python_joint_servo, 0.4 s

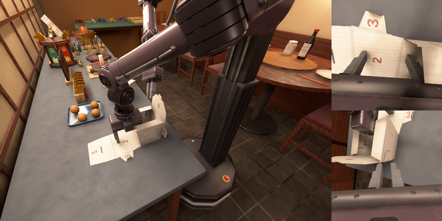R joints 34 69 -90 127 -7 -25 -81, 328 -91 878, 37 54 -75, 21 -84 -50, 16. L joints 70 4 -114 62 -55 -5 -121, 468 -7 774, 0 -6 -100, -100 2 0, 80. Torso joints 816. Base. Camera 544 431 1237, -39 -69 -61, -88 48 2
right.servo_j([0.592, 1.205, -1.565, 2.220, -0.129, -0.434, -1.414])
right.gripper.move(0.016)
left.servo_j([1.222, 0.065, -1.989, 1.080, -0.968, -0.079, -2.109])
left.gripper.move(0.080)
torso.move(0.816)
base.move(0.000, 0.000, 0.000)

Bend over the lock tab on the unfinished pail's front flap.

right.servo_j([0.748, 1.149, -1.384, 2.366, -0.735, -0.644, -0.406])
left.servo_j([1.211, 0.063, -1.991, 1.065, -0.956, -0.076, -2.112])
